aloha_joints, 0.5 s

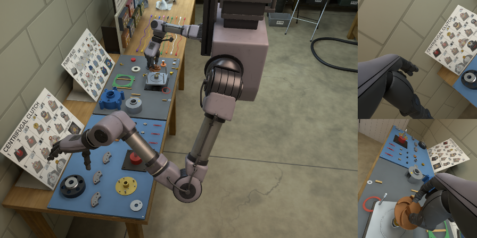R joints 13 49 68 85 -84 -84, 427 -538 156, 1 0 -100, 42 91 1, 9, tips 14 30 124, 22 63 125, 5 45 63, -12 43 56, -28 40 51. L joints 12 34 126 25 -82 1, 523 386 388, 26 20 -94, -95 24 -21, 96, tips 15 12 123, 26 -105 124, 5 -106 125, -16 -106 122, -40 -102 103. Torso joints 718. Base. Camera 83 973 1213, 9 -71 -70, -99 -13 0
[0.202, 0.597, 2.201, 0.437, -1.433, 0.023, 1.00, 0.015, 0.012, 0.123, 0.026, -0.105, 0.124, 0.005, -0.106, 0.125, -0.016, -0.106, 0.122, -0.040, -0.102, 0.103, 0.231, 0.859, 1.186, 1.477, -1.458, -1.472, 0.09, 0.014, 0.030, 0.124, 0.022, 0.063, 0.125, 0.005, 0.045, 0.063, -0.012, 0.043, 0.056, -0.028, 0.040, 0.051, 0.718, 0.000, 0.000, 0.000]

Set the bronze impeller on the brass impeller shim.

[0.201, 0.597, 2.201, 0.439, -1.433, 0.024, 1.00, 0.015, 0.012, 0.123, 0.026, -0.105, 0.124, 0.005, -0.106, 0.125, -0.016, -0.106, 0.122, -0.040, -0.102, 0.103, 0.394, 0.759, 0.891, 1.339, -1.536, -1.724, 0.00, 0.019, 0.050, 0.117, 0.021, 0.044, 0.118, 0.005, 0.044, 0.063, -0.012, 0.042, 0.056, -0.027, 0.040, 0.051, 0.718, 0.000, 0.000, 0.000]
